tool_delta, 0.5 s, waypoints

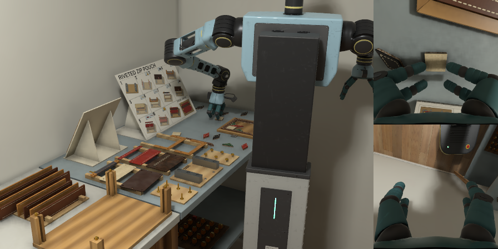R 695 544 1754, 0 100 0, -96 0 27, 112, tips 19 -66 131, 19 66 131, -19 66 131, -19 -66 131. L 134 736 2028, -9 100 3, -32 0 -95, 30, tips 19 24 110, 19 -23 110, -19 -22 109, -19 22 109. Base. Camera 739, 0 35 94, 100 0 0

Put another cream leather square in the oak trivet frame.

R500500500t500500500i500500500m500500500r500500500 L500500503500500500497t500499499i500501499m500501499r500499499 B500500500
